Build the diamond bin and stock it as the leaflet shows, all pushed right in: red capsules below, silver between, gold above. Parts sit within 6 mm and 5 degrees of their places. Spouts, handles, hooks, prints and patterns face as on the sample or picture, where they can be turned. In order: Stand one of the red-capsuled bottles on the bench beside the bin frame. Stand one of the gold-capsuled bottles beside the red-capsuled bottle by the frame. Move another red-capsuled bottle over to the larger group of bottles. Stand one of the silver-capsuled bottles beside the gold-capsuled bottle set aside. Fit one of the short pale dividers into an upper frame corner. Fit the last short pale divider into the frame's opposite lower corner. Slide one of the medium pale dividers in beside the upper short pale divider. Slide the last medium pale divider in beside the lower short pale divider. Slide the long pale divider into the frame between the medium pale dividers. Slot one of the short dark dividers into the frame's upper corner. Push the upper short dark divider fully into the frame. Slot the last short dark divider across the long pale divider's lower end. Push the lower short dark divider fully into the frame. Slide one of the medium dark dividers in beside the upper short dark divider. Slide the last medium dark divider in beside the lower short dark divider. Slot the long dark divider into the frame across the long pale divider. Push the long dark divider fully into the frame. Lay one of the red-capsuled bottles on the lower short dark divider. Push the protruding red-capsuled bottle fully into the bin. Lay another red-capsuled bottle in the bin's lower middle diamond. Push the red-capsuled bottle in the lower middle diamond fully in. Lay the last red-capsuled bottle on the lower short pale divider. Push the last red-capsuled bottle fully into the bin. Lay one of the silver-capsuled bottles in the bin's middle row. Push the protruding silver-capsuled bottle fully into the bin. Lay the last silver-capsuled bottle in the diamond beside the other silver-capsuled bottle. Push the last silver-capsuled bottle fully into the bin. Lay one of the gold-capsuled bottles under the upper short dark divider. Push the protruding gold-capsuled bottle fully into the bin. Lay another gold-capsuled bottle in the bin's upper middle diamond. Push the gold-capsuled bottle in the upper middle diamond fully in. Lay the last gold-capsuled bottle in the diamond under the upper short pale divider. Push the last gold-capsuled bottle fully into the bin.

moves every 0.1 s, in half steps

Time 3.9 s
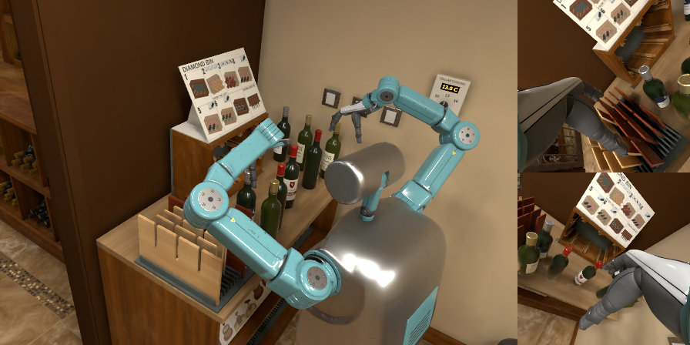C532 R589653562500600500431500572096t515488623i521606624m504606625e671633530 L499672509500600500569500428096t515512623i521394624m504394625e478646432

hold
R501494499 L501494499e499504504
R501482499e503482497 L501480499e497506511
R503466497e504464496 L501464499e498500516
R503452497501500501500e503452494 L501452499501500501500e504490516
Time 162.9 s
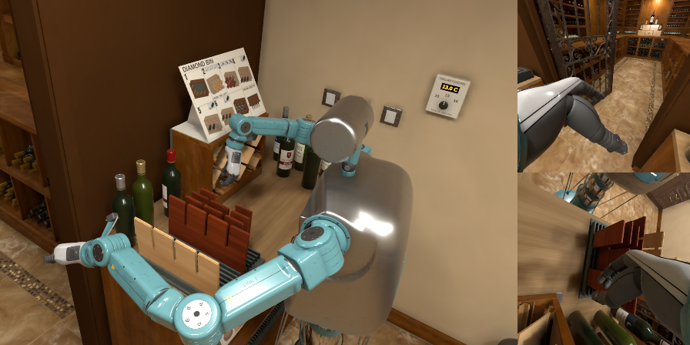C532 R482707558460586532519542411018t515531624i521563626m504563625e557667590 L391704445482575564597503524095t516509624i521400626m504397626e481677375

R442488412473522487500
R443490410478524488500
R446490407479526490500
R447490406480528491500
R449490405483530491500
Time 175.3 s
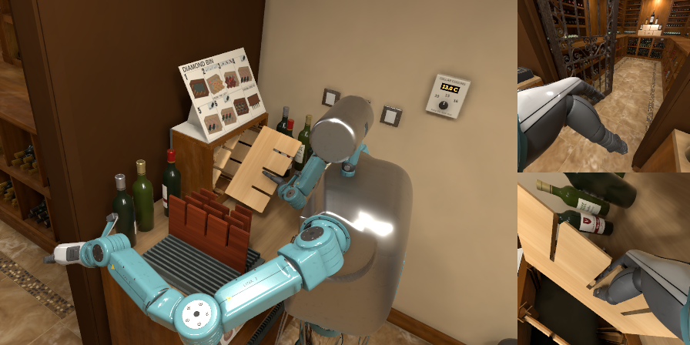C532 R526726603423480560534566566004t515537624i521556626m504556625e590679596 L391704445482575564597503524095t516509624i521400626m504397626e481677375

hold
hold
hold
R497498503
R494498506
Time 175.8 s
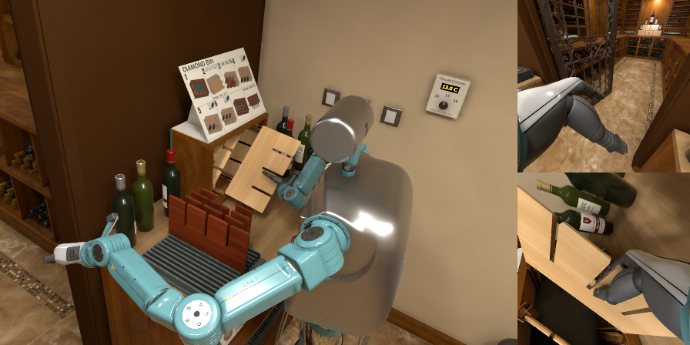C532 R526726603423480560535566566004t515537624i521556626m504556625e590679596 L391704445482575564597503524095t516509624i521400626m504397626e481677375

R493500507499498501500
R490500507
R490498507
R490498507
R490498507
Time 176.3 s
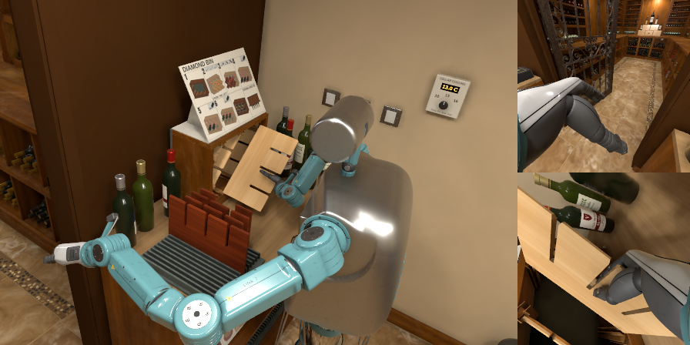C532 R524726605422480560534567566004t515537624i521556626m504556625e590678596 L391704445482575564597503524095t516509624i521400626m504397626e481677375

R491498506
R491498506
R490500504
R489502503
R490504501
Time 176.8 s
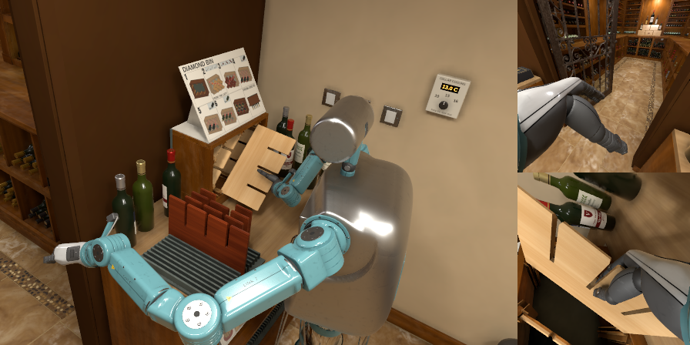C532 R521726606422480560534567566004t515537624i521556626m504556625e588678596 L391704445482575564597503524095t516509624i521400626m504397626e481677375

R490502501499500499500
R493498504500498497500
R494496508500496497500
R496496510
R494494508499498499500
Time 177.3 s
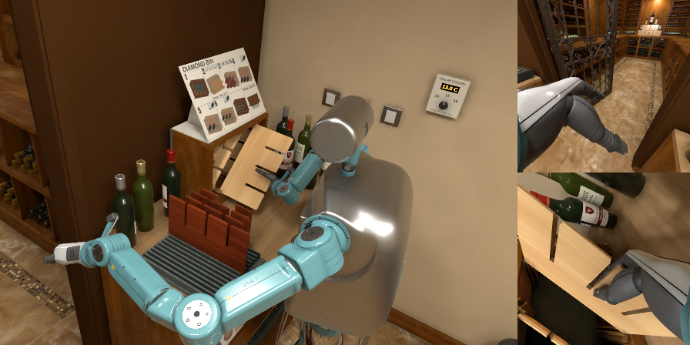C532 R519726608421482559534567566004t515537624i521556626m504556625e588678597 L391704445482575564597503524095t516509624i521400626m504397626e481677375

R494494508497496497500
R496494507
R497496503
hold
hold
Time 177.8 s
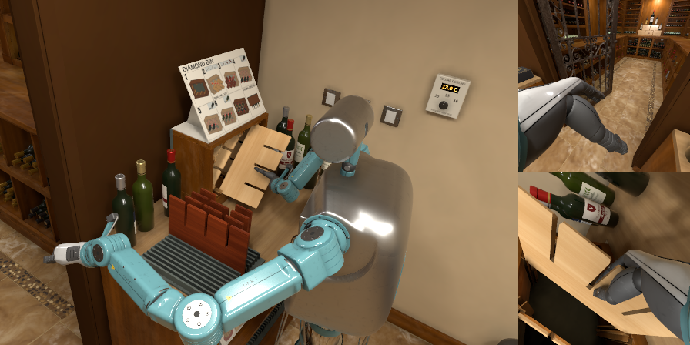C532 R518726609420484557534567566004t515537624i521556626m504556625e590676597 L391704445482575564597503524095t516509624i521400626m504397626e481677375

hold
hold
R483500511
R464500524501500501500
R450498532
R444498535e465498498
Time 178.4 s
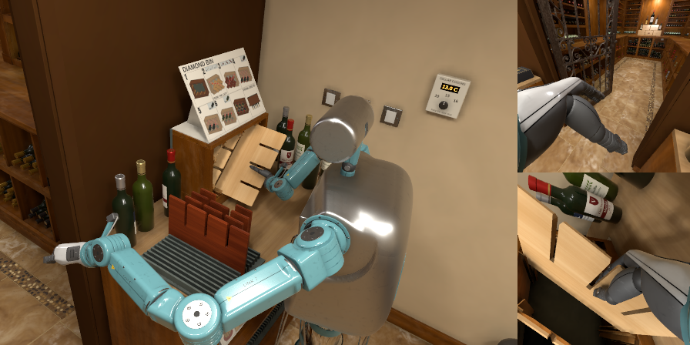C532 R512726613420483557533567566004t515537624i521556626m504556625e586677597 L391704445482575564597503524095t516509624i521400626m504397626e481677375

R444498538
R443500539
R442500537
R442498537500502500500
R443498539
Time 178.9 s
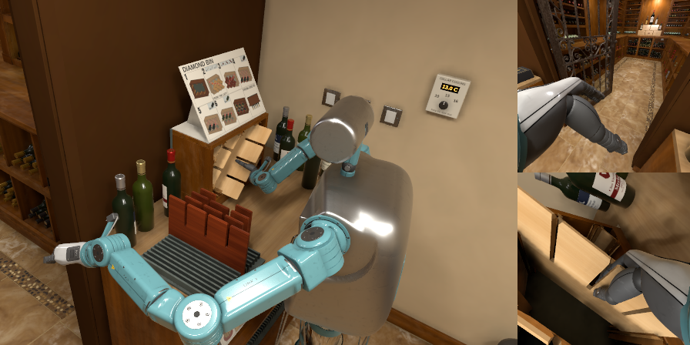C532 R496726623420483558533567566004t516537624i521556626m504556625e576677595 L391704445482575564597503524095t516509624i521400626m504397626e481677375

R442500537
R446500536
R450500535
R461500526
R476498518
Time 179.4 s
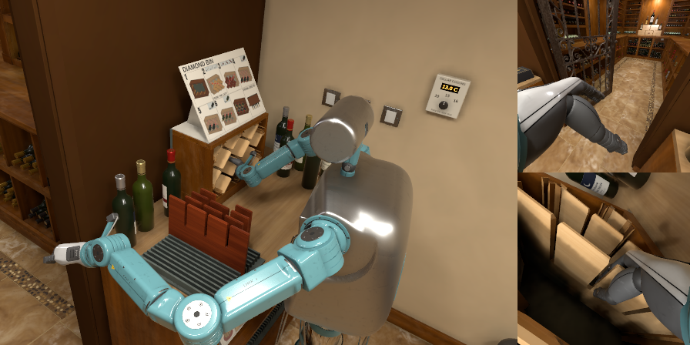C532 R482726633420483558534567566004t515537624i521556626m504556625e567679592 L391704445482575564597503524095t516509624i521400626m504397626e481677375

R489498508
hold
hold
hold
R499500501
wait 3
Rt501512496i500492497m500497499
Rt500502500i500499500m500499500
Rt500499500i500501500m500501500
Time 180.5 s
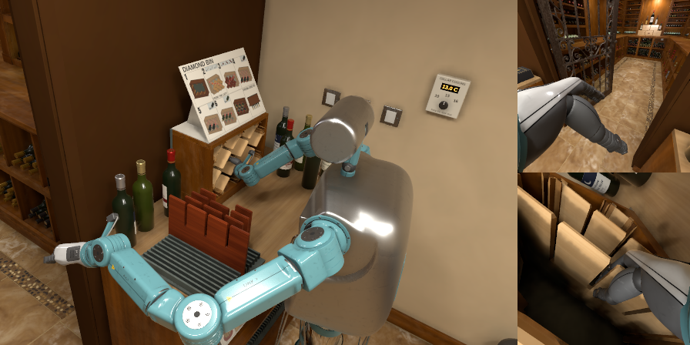C532 R481726633420483558534567566006t515536625i521557626m504556625e566679592 L391704445482575564597503524095t516509624i521400626m504397626e481677375

Rt500499500i500502500m500502500
Rt500499500i500502500m500503500
Rt500498500i500502500m500503500
R501502499t500494500i500506500m500505500
Rt500495500i500505500
Rt500497500
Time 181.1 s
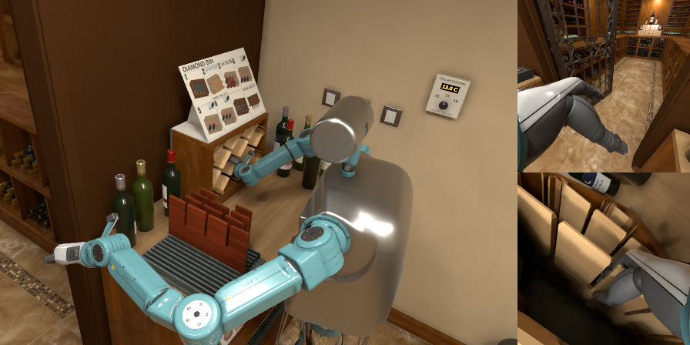C532 R481726633420483558534567566017t515531625i521562626m504562625e566679592 L391704445482575564597503524095t516509624i521400626m504397626e481677375

Ri500501500
R500500500
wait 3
R506500497
R519500487
R534500478
R550500468
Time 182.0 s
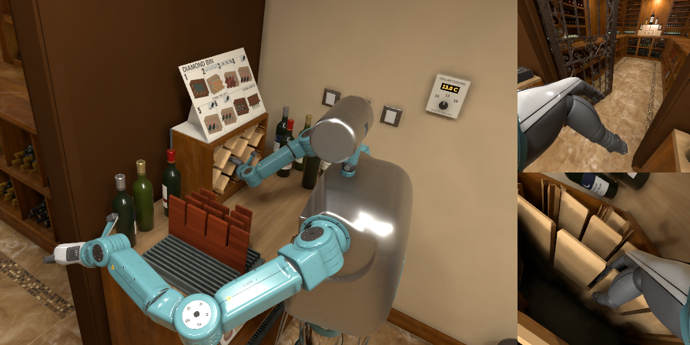C532 R485726631420483558534567566019t515530625i521563626m504563625e569679593 L391704445482575564597503524095t516509624i521400626m504397626e481677375

R560500461
R563500458
R556500462
R546500469
R531500478
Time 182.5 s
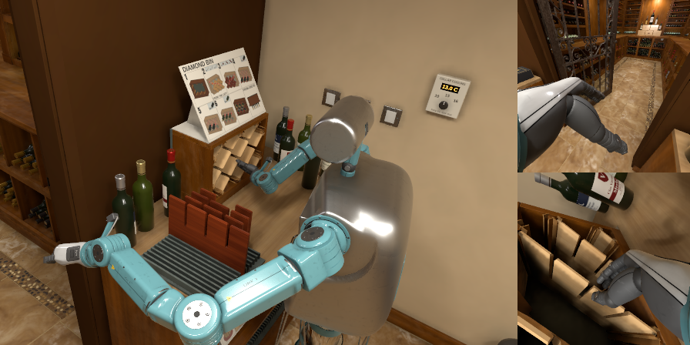C532 R500726621420483558534567566019t515530625i521563626m504563625e580678596 L391704445482575564597503524095t516509624i521400626m504397626e481677375

R516500490
hold
hold
hold
hold
L501500504
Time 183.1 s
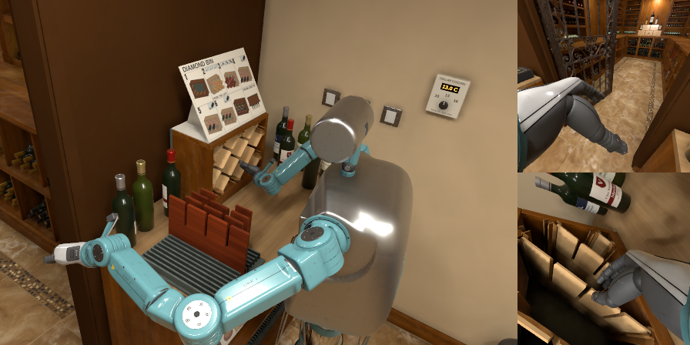C532 R502726620420483558534567566019t515530625i521563626m504563625e581678596 L391704445482575564597503524095t516509624i521400626m504397626e481677375

L512500527496510501500
L534498575490526504500
L565494630483546508500
L604488675476566515500
L646480704469582522500e466494580
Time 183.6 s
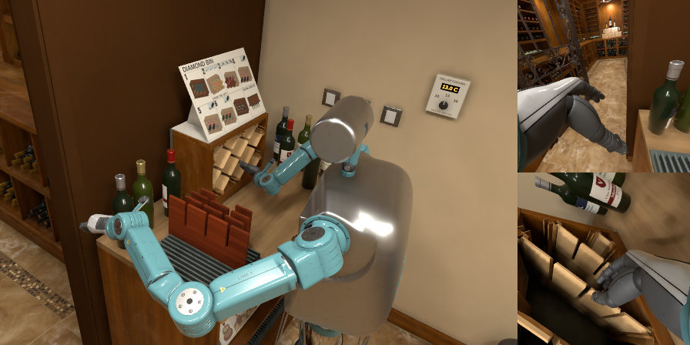C532 R502726620420483558534567566019t515530625i521563626m504563625e581678596 L409703476499583555598512483095t516509624i521400626m504397626e477678384

R500500500 L687474712464598532500e466488597
L722470699463610542500e470480607
L748472671464616552500
L757478632465618559500
L748486588470614563500
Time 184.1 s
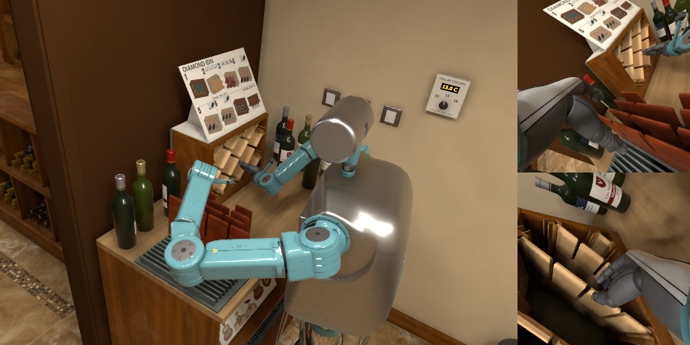C532 R502726620420483558534567566019t515530625i521563626m504563625e581678596 L471696520495598521524521405095t516509624i521400626m504397626e470672413

L724496547474608562500
L689504516477596556500
L647508499482578548500e515474572
L603510491488558534500
L561508491493536518500
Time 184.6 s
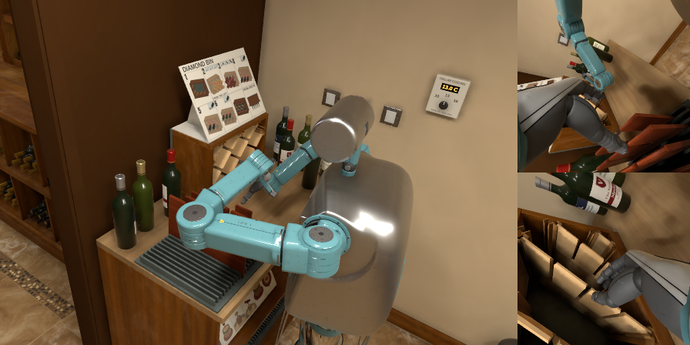C532 R502726620420483558534567566019t515530625i521563626m504563625e581677596 L511698523465592519449498414095t516509624i521400626m504397626e473664435

L526504495497516508500
hold
hold
L484506507t500496501
L472516514t500490501i500503500m500506500
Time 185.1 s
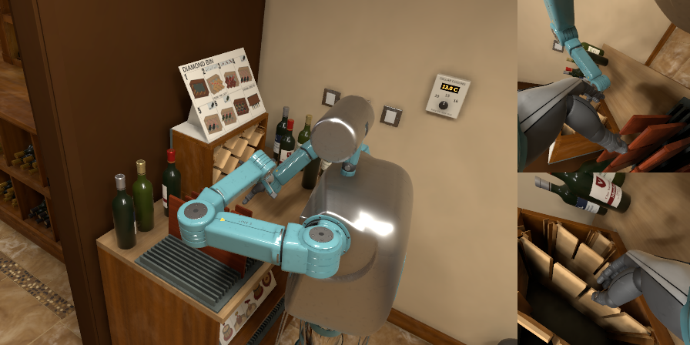C532 R502726620420483558534567566019t515530625i521563626m504563625e581677596 L511699524464591520446497416094t516507624i521400626m504397626e473663437

L463532517t500486500i500508499m500511499
L462544515t499488500m500511499
L473544510t499490500m500511500
L487536504t500488500i501506499m500512500
L496522501t500487500i500511500m500512500
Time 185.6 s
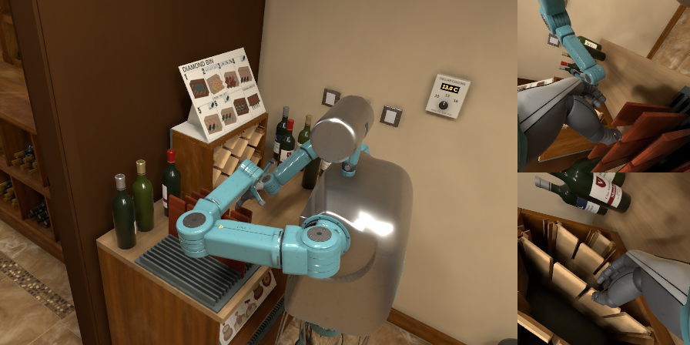C532 R502726620420483558534567566019t515530625i521563626m504563625e581677596 L504709526464591520446497416060t515488625i521411625m505415625e473669435

Lt500489500i500513500m500512500
Lt500490500i500512500m500512500
Lt500491500i500512500m500512500
Lt500491500i500512500m500512500
Lt500492500i500512500m500505500
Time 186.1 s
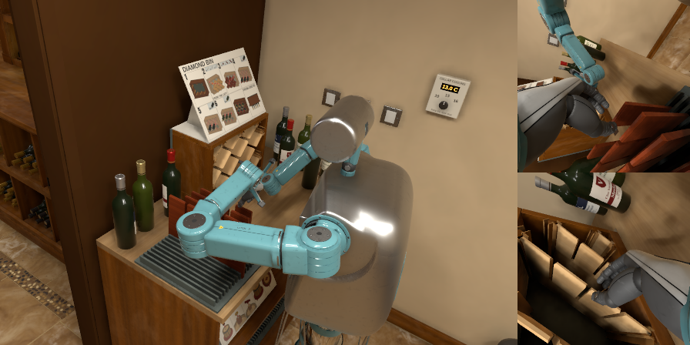C532 R502726620420483558534567566019t515530625i521563626m504563625e581677596 L504709526464591520446497416027t515474625i521431625m505433625e473670435

Lt500496500i500505500m500505500
Lt500500499i500501500m500501500
Lt501493498i500504499m500504499
Lt500498500i500502500m500501500
Lt501491498i500507498m500503499
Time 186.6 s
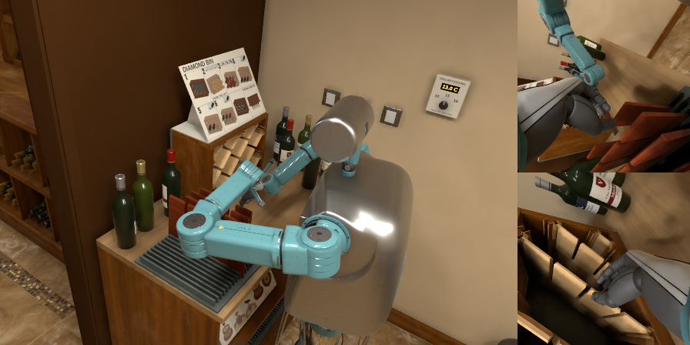C532 R502726620420483558534567566019t515530625i521563626m504563625e581677596 L504709526464591520446497416016t516468624i521437625m505437625e473670435

Lt501486495i500510497m500505498
Lt500503500i500499500m499500500
Lt499507502
hold
L500502500m500499501
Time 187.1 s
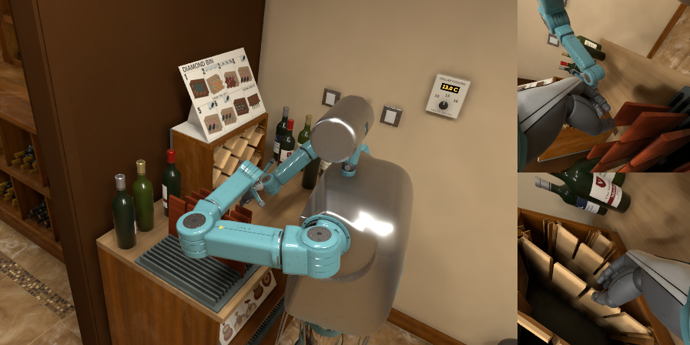C532 R502726620420483558534567566019t515530625i521563626m504563625e581677596 L504709526464591520446497416016t515469624i521437625m504437625e473670435

L501512499
L501526496
L501532496
L500532497
L499530499
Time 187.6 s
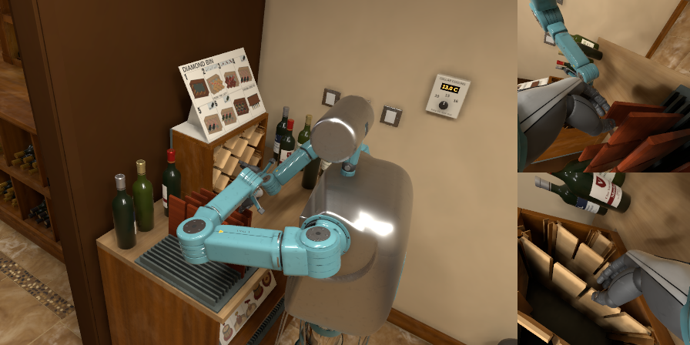C532 R502726620420483558534567566019t515530625i521563626m504563625e581677596 L504716526464591520446497416017t515469624i521437625m504437625e473674434

L499528499
L500518500
hold
L500500500
hold
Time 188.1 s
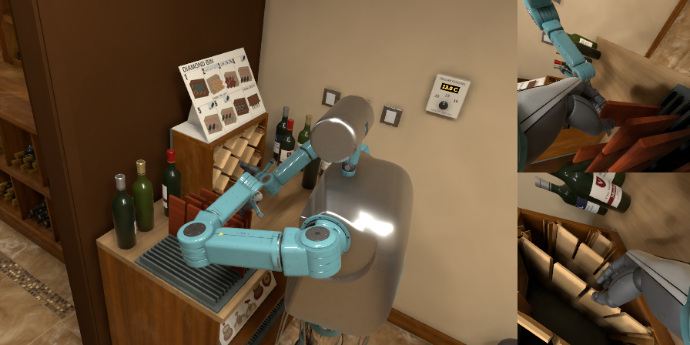C532 R502726620420483558534567566019t515530625i521563626m504563625e581677596 L504719526464591520446497416017t515469624i521437625m504437625e474676433

Lt500498500m500502500
Lt500495500i500503501m500505500
Lm500505500
Lt500495500i500504500m500506500
Lt500496500i500507500m500506500
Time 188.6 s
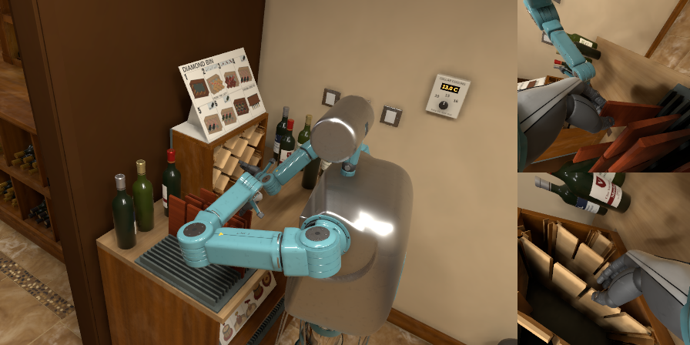C532 R502726620420483558534567566019t515530625i521563626m504563625e581677596 L504719526464591520446497416008t515465624i521440626m504442626e474676433

Lt500496500m500506500
Lt500501500i500506500m500500499
Lt500497499m500503499
Lt501489496i500506497m501505497
Lt502481493i499510495m501507497
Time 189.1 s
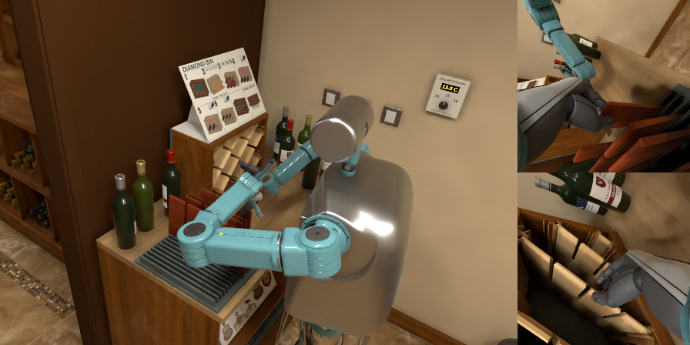C532 R502726620420483558534567566019t515530625i521563626m504563625e581677596 L504719526464591520446497416004t515465625i521445626m504445626e474676433

Lt502477491i499512494m501507496
Lt502479492m500507497
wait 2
Rt500497500i500503500m500504500 L500478500
R503500497t500496500i500504500m500505500 L500452500
R520500486 L500434500
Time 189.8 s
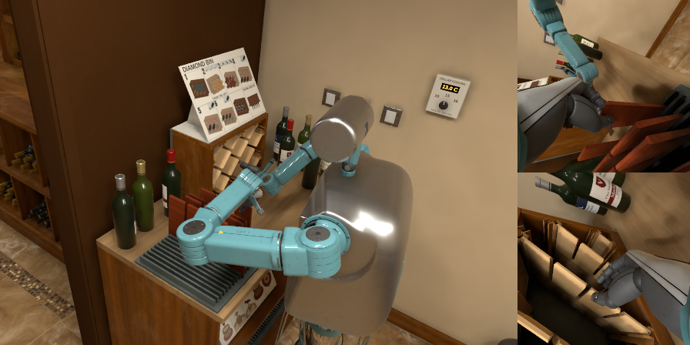C532 R502726619420483558534567566023t515528625i521566626m504566625e581677596 L504714526464591520446497416003t515464624i521445625m504445626e473673433

R536502474496500504500 L500428500501500499500
R532506466486502511500 L493432501506500492500
R516510468477504520500 L484440501513500485500
R500512475473504524500 L475452503520498478500
R490512479473504524500 L473462504524498473500
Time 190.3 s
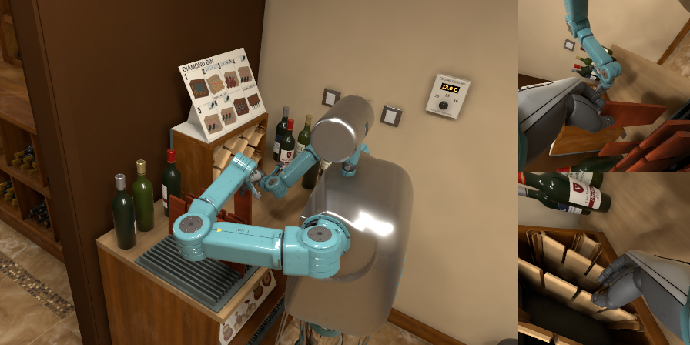C532 R508728612424482562526580554027t515526625i521567626m504568625e585678596 L501698526474592528446510416003t515464624i521445625m504445626e471669429

R489512480471506525500 L473464504524500473500e495520458
R489514480470506524500e492500500 L470464504523500472500
R487512481470504524500 L467460507523498472500
R486512483471504525500 L466456508523498472500
R487512481471504525500 L463450511523498472500
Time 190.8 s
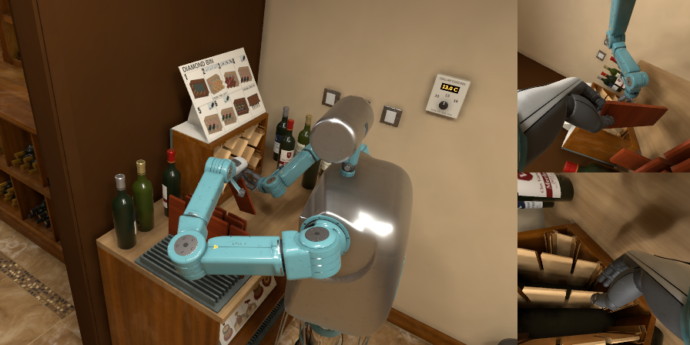C532 R505731607431484571507595529027t515526625i521567626m504568626e584679596 L494687528497588548454542421003t515464624i521445625m504445626e471675420

R489512480471504525500 L463444514524498471500
R489510480470504524500 L464442512522496471500
R487510481471504522500 L467444509522496471500
R489512483473506524500 L473452504523496472500
R489512483471506525500 L479462501523496475500
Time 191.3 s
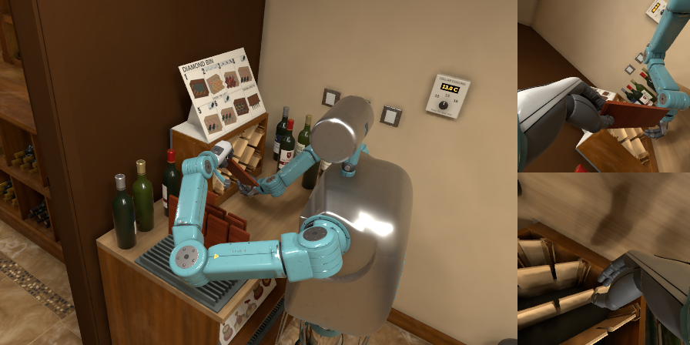C532 R502734602438489578485599503027t515526625i521567626m504568626e584681596 L486671532517573566471568432003t515463624i521445625m504445626e473681419

R490512481470504524500 L484474498517498480500
R489510483470504524500 L492484497514498486500
R487510481470504524500 L496492499
R489508480471504522500
R490506481470502521500
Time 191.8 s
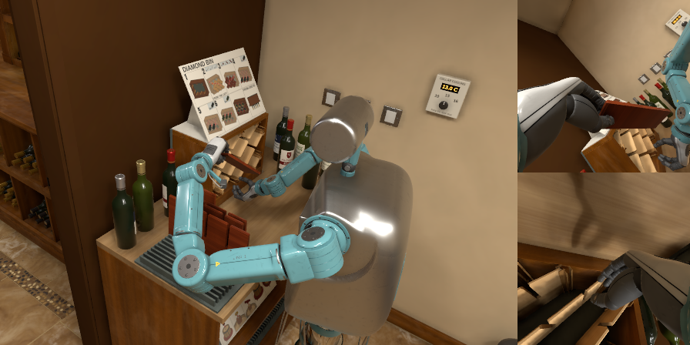C532 R499737597443498582464590477027t515526625i521567626m504568626e586682595 L483667532524564573480577439003t515463624i521445625m504445626e474686419

R492506480467502521500
R492502480467500521500
R490502479467500518500
R490500479466498517500e513488504
R493500479466498514500
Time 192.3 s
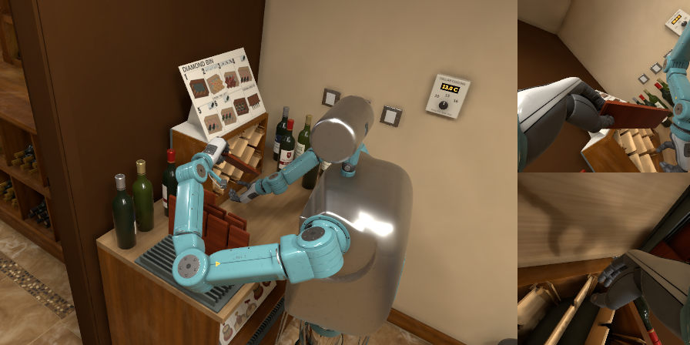C532 R496739592442514581449571451027t515526625i521567626m504568626e590681596 L484667532524564573480577439003t515463624i521445625m504445626e474686419

R495496480464496512500 L500498500501500499500
R495496480464494512500
R495494480464494512500
R496492479463494511500
R496492479465492509500
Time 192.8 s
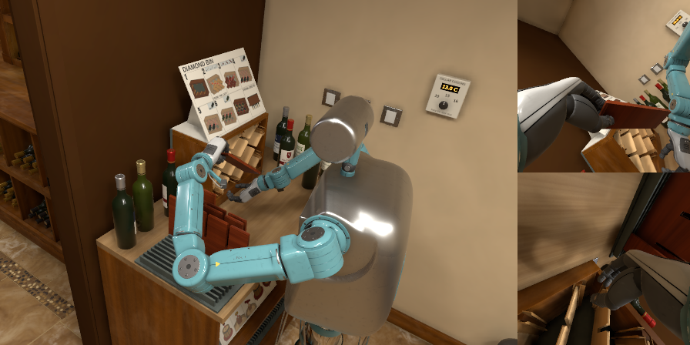C532 R495738585437533570445544429027t515526625i521567626m504568626e595678597 L484667532524563574480577440003t515463624i521445625m504445626e474686419

R495494480465492509500
R495492480463492511500
R496494482465492509500
R496494482465494509500
R495494480463494511500 Lm501508496
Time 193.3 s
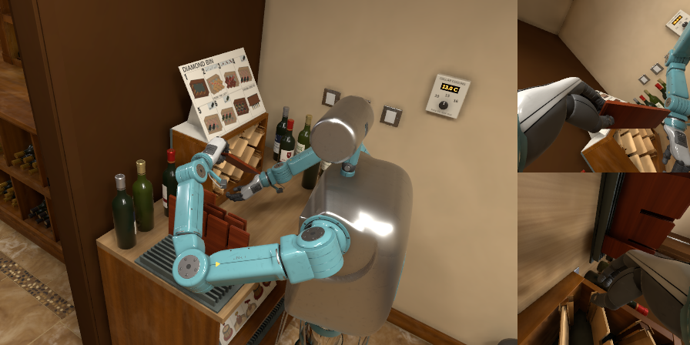C532 R493737579429548551448513416027t515526625i521567626m504568626e600677596 L484667532524563574480577440003t515463624i521445625m504445626e474686419

R495494480463492511500
R495494480465492509500
R495496480465492509500
R495496480465494509500
R495494483463494511500
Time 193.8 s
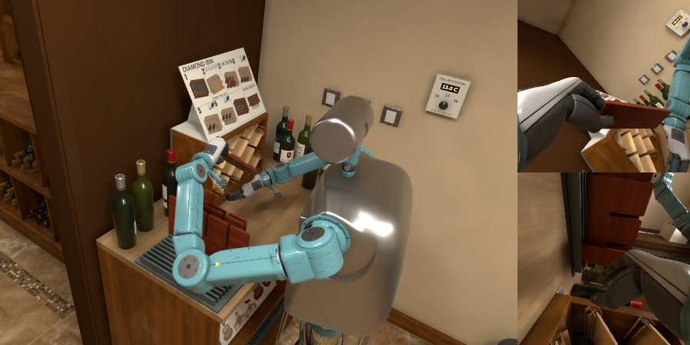C532 R492736573422555528454479414027t515526625i521567626m504568626e605686593 L484667532524563574480577440003t515463624i521445625m505445626e474686419

R495494483464494512500
R495496483466494511500
R493496482465494509500
R495496480463492511500
R496496482463492511500
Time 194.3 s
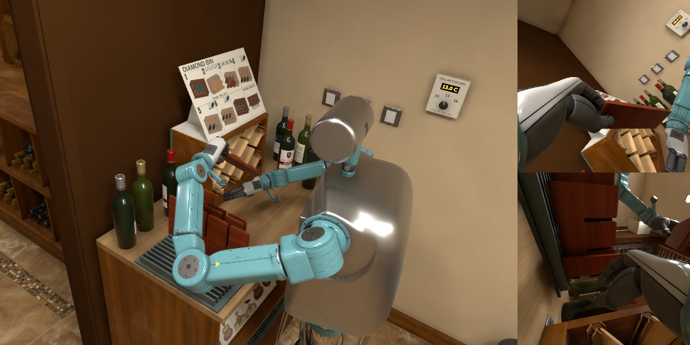C532 R490735567415553504463447424027t515526625i521567626m504568626e606697587 L484667532524563574480577440003t515463624i521445625m505445626e474686419

R497494483465494509500
R500492486466494511500
R504492487464492512500
R507492490464492512500
R511488494464494512500
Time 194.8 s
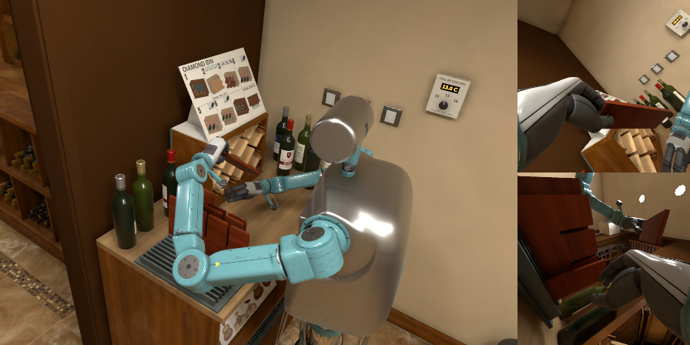C532 R491732562411541482475421444027t515526625i521567626m504568626e604705582 L484667532524563574480577440003t515463624i521445625m505445626e474686419

R516486496464494512500
R520484497464494512500
R521482499464494512500
R525482503466492514500
R530480505466492514500 Lt503480493m500509496
